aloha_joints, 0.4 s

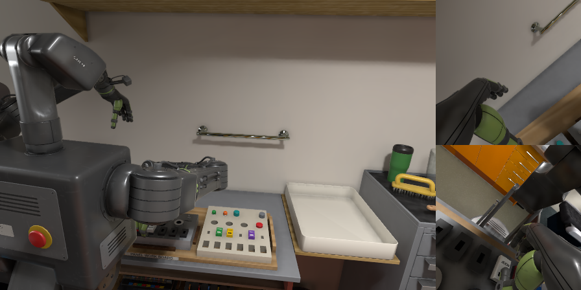R joints 74 12 -96 80 107 -95 -118, 364 -25 73, 4 0 -100, -99 -11 -4, 24, tips 17 20 105, 16 76 108, 6 43 74, -10 40 66, -22 39 60. L joints 103 36 -69 97 71 -98 55, 527 149 427, 0 0 -100, -100 0 0, 96, tips 15 12 123, 21 -106 124, 4 -106 125, -13 -107 122, -28 -104 102. Torso joints 462. Base. Camera -393 -434 681, 93 20 -31, 22 -98 3
[1.792, 0.634, -1.200, 1.687, 1.246, -1.712, 0.967, 1.00, 0.015, 0.012, 0.123, 0.021, -0.106, 0.124, 0.004, -0.106, 0.125, -0.013, -0.107, 0.122, -0.028, -0.104, 0.102, 1.298, 0.202, -1.671, 1.389, 1.873, -1.657, -2.054, 0.25, 0.017, 0.020, 0.105, 0.016, 0.076, 0.108, 0.006, 0.043, 0.074, -0.010, 0.040, 0.066, -0.022, 0.039, 0.060, 0.462, 0.000, 0.000, 0.000]

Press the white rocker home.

[1.795, 0.635, -1.199, 1.691, 1.248, -1.716, 0.971, 1.00, 0.015, 0.012, 0.123, 0.021, -0.106, 0.124, 0.004, -0.106, 0.125, -0.013, -0.107, 0.122, -0.028, -0.104, 0.102, 1.298, 0.270, -1.631, 1.427, 1.918, -1.650, -1.951, 0.31, 0.016, 0.015, 0.108, 0.016, 0.076, 0.108, 0.006, 0.044, 0.074, -0.010, 0.040, 0.066, -0.021, 0.039, 0.060, 0.462, 0.000, 0.000, 0.000]
